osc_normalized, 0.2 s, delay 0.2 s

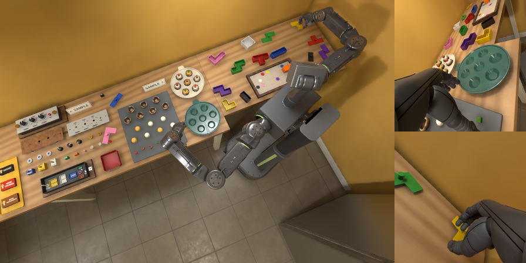R 392 -656 926, -1 -1 -100, 95 -30 -1, 28, tips 13 20 105, 17 60 105, 3 60 105, -7 27 56, -16 28 53. L 352 469 973, 0 0 -100, -50 87 0, 81, tips 13 10 103, 18 -89 104, 3 -90 105, -11 -90 102, -24 -88 86. Base. Camera -2 586 2175, 24 -15 -96, -66 -75 -5

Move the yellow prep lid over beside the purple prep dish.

[0.096, -0.137, -0.138, 0.012, -0.008, -0.247, 0.31, 0.000, 0.000, 0.000, 0.000, 0.000, 0.000, 0.000, 0.000, 0.000, 0.000, 0.000, 0.000, 0.000, 0.000, 0.000, 0.002, -0.001, 0.000, 0.000, 0.000, 0.000, -1.00, 0.000, 0.000, 0.000, 0.000, 0.000, 0.000, 0.000, 0.000, 0.000, 0.000, 0.000, 0.000, 0.000, 0.000, 0.000, 0.000, 0.000, 0.000]
